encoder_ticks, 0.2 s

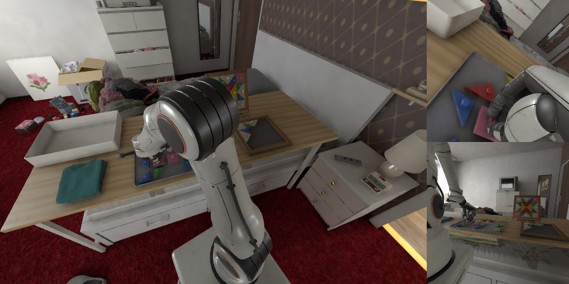R joints -16 16 122 -77 24 89, 627 101 44, 4 -1 -100, 96 -28 4, 4, tips 21 53 177, 34 79 179, 9 79 178, -14 58 83, -30 58 75. Torso joints 460. Base. Camera 11 116 728, 60 -35 -72, -50 -86 0
1868,2231,3435,1175,2322,3063,4,21,53,177,34,79,179,9,79,178,-14,58,83,-30,58,75,460,0,0,2048

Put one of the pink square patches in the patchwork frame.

1870,2194,3435,1241,2348,2981,1,22,58,176,34,75,177,9,77,177,-15,60,83,-30,58,76,460,0,0,2048
